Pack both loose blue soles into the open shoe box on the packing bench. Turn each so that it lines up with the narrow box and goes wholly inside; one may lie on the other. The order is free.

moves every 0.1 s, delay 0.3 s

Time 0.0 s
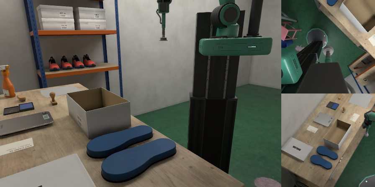C517 R529508488500600500402500519040e598400494

hold
R497506494500498499500
R492517486500494498500
R486527474499491499500
R481532465498490500500
R478533459498490500500
R477533457498490501500
R477532456497490501500
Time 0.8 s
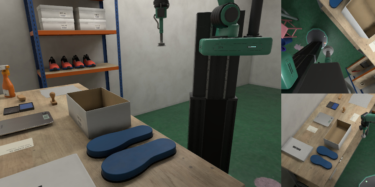C517 R525515481502600500401502510040e590401492

R478532456496490501500
R478531457496490501500
R478532457496490501500
R477531456497490501500
R478531457497491501500
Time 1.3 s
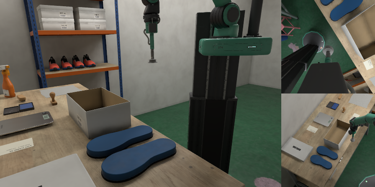C517 R512533459503600496400502492040e569409483

R478531457496491501500
R478532457496490502500
R478531458496490502500
R478531457496490501500
R477531457496491501500
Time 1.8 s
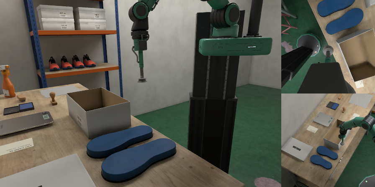C517 R500550437503600492403501475040e552425470

R478531457497491502500
R479531460497490502500
R480533461497489502500
R484532470497490502500
R489527480497491502500
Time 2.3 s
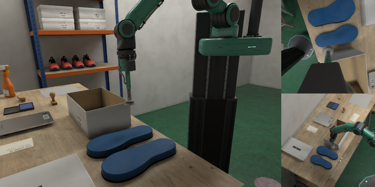C517 R487568412504599488410498456040e540454455

R494517490498494502500
hold
hold
hold
hold
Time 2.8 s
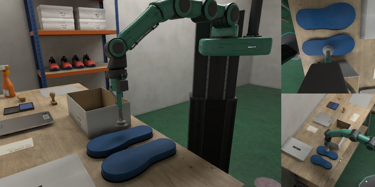C517 R481580403504599486417495445040e537473451

hold
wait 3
R503509500500500500460
R504520499
R504523499
R501517498
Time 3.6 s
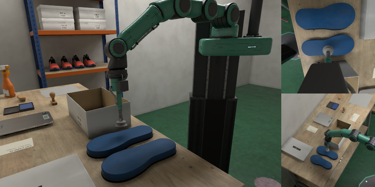C517 R481580403503599485417495445040e537474451

R501514498
R501512499
R502508500
hold
hold
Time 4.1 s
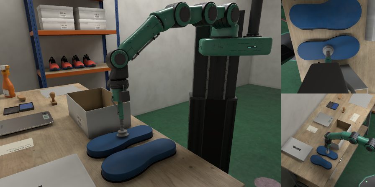C517 R482590402504599486417495445000e537483451

hold
R497489498
R497473498
R496454499
R499447501500501500500
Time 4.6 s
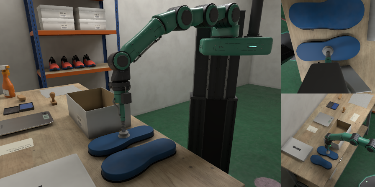C517 R483591402503599487417495445000e538484450

R496441503499504501500
R495446507499507500500
R490457514500512499500
R486471519501516499500
R484486522501519499500
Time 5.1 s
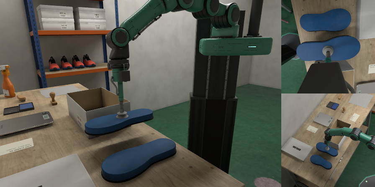C517 R482569403502599485415493447000e539464452

R484495521500520499500
R484500522500520500500
R484500522500520500500
R484501522501520500500
R484501522501519500500
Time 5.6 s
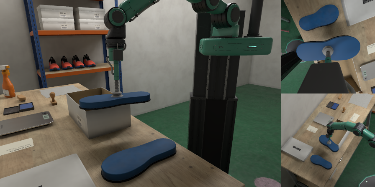C517 R477555413498599485404494473000e539452458

R484501522500519500500
R484500522500520500500
R484501522501520500500
R484501522501520501500
R485501522500520501500
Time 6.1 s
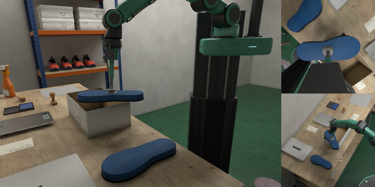C517 R470555425493599487401494508000e537450463

R484500522500520500500
R484500522500519500500
R484500522501519500500
R484501522501520500500
R484501522501520500500
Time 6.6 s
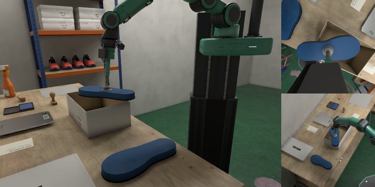C517 R463555437489599492410494543000e535450468

R484501522500519500500
R485500521500518500500
R488500517500515500500
R490500512500511501500
R494501505500506501500
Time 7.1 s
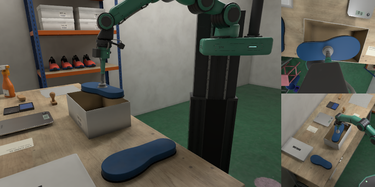C517 R455555450488599497433494574000e531455474

hold
R498500499
hold
hold
hold
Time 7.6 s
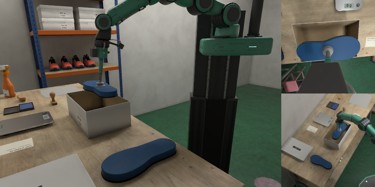C517 R453555455487599499444494583000e531455475

R497501498
R496502497
R496502497
hold
hold
R497513499
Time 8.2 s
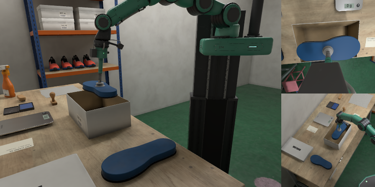C517 R452556455487599499444494583000e531456475

R495528498501500500500
R496543498501500499500
R495549497
R497551498
R497548499
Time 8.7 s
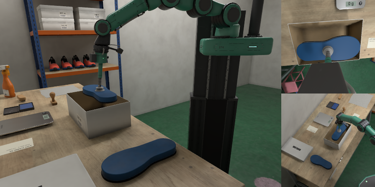C517 R451565454488599499444494582000e528465474

R497537499500501501500
R498528499
R497519498500500500500
R497515499
R497509499
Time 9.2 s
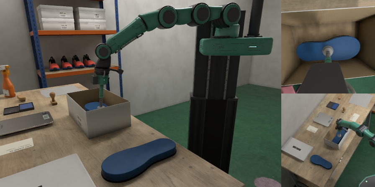C517 R451586454488599500444494583000e527482474

hold
hold
hold
R497504499501500500530
hold
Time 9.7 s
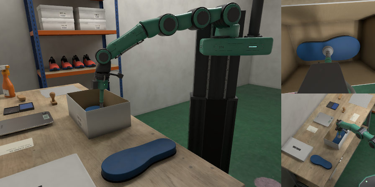C517 R451590454489599500444494583000e528490474

hold
hold
R498498499
R501484500500499501500
R503470499500498501500
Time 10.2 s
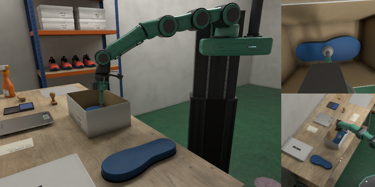C517 R451591454489599500444494583040e528491474

R506455494500494500500
R510450488501489499500
R514448481501485499500
R519454475501483499500
R523464469501482499500
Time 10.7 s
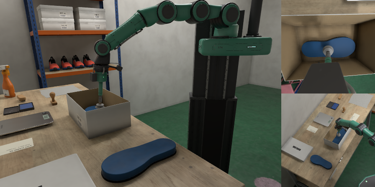C517 R451578452489599500439493579040e528477473

R525478465501482499500
R526489463500481498500
R526495463499480498500
R526499464499480498500
R526500463499481499500
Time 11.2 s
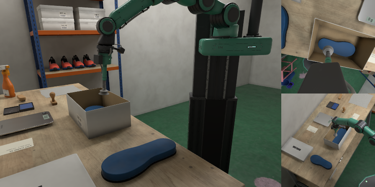C517 R461560437490599498418493556040e533456467

R526500463498481499500
R526500463498480500500
R525503464498481500500
R526508464498481500500
R526514464498481499500
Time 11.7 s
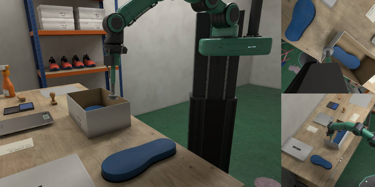C517 R475560415494600493402496520040e539453456

R526518464498481500500
R525520463498480500500
R525519463497480501500
R525520464497480501500
R525519465498481502500
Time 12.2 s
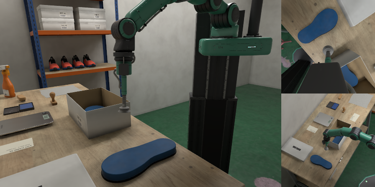C517 R486566397497599489401496489040e543458449

R522519470498482502500
R518518475498482502500
R511515485498485502500
R506510493499489501500
hold
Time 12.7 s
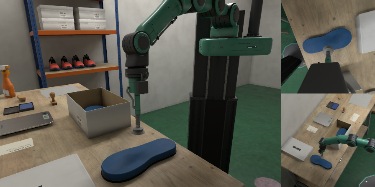C517 R499578378500599485412493453040e548472439

hold
R500499501
hold
hold
hold
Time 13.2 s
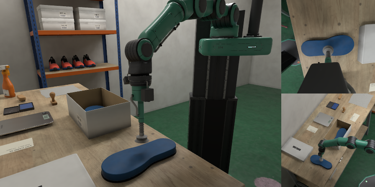C517 R500581376500599484417492445040e548475438

hold
R501498501
R502497502
R503497502
hold
R501499501
hold
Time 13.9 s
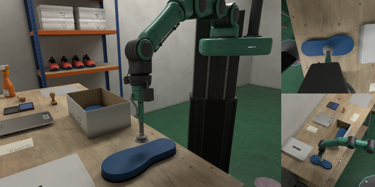C517 R500580376500599484417492445040e549474438

R500499501500499501460
R500506501
R501516500500500500500
R501522499
R500518498
R500514498
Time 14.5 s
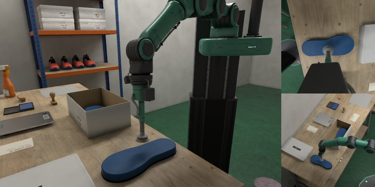C517 R500582376500599485417491444000e549477437

R501512499
R501509500
hold
hold
R498505497
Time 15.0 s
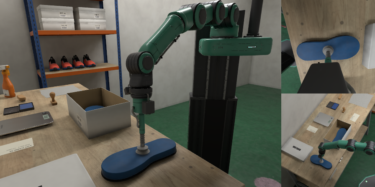C517 R500590375500599485417491445000e549487437

hold
R497495497
R497479498
R494461502499503500500
R492449508499506500500
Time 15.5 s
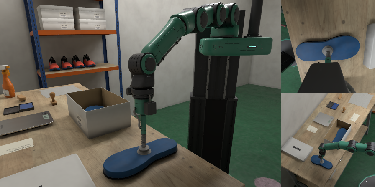C517 R501591376500599486417492444000e549488437

R488446516500509500500
R484448521500512500500
R480455527501516499500
R478462530501518499500
R476475533501519500500
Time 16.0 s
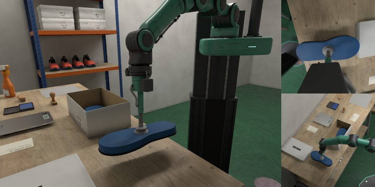C517 R499571379498599484413490451000e548466439

R476489534501520500500
R475499534501521500500
R475501534500520500500
R475501534500520500500
R475500535501520501500
